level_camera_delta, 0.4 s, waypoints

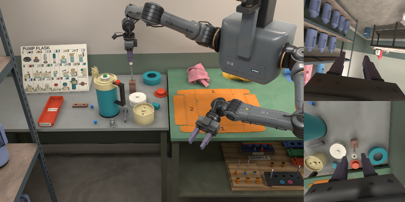R -153 891 1749, 0 100 0, 2 0 100, 38. L 167 952 1050, -57 39 -72, 78 0 -62, 49. Base. Camera 1876, -2 57 82, 100 3 0

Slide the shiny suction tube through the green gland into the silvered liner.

R500528500 L500500500
